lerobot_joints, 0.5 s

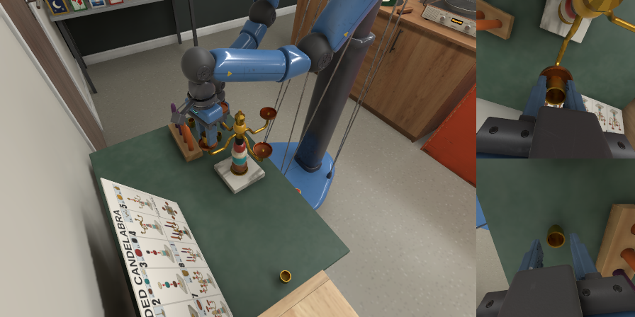R joints -24 15 59 0 -74 -76, 468 -44 802, 0 0 -100, 98 18 0, 43. L joints -6 28 76 0 -104 -160, 597 160 1003, 0 0 -100, -23 97 0, 29. Torso joints 826. Base. Camera 783 640 1519, -33 -55 -77, -86 51 0
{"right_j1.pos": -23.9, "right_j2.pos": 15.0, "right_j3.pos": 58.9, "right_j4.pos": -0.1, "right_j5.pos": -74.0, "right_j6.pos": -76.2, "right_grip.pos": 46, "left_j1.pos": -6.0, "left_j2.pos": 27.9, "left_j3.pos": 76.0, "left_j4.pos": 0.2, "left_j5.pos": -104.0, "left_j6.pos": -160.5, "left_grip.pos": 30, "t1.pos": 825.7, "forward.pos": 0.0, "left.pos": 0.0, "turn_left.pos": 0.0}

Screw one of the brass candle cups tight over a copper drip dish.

{"right_j1.pos": -23.9, "right_j2.pos": 15.0, "right_j3.pos": 58.9, "right_j4.pos": -0.1, "right_j5.pos": -74.0, "right_j6.pos": -76.2, "right_grip.pos": 46, "left_j1.pos": -6.0, "left_j2.pos": 28.0, "left_j3.pos": 75.8, "left_j4.pos": 0.1, "left_j5.pos": -103.9, "left_j6.pos": -168.3, "left_grip.pos": 20, "t1.pos": 825.6, "forward.pos": 0.0, "left.pos": 0.0, "turn_left.pos": 0.0}
